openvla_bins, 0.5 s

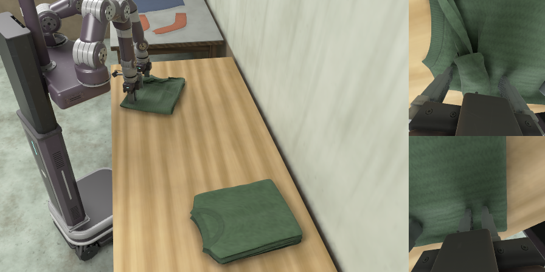R -367 -184 1888, -4 75 66, -21 64 -74, 20. L -329 -301 2004, -4 75 66, -22 64 -74, 93. Base. Camera 1955, 4 -75 -67

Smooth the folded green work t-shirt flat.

128 129 129 128 128 128 55 130 125 142 128 128 128 251 128 128 128
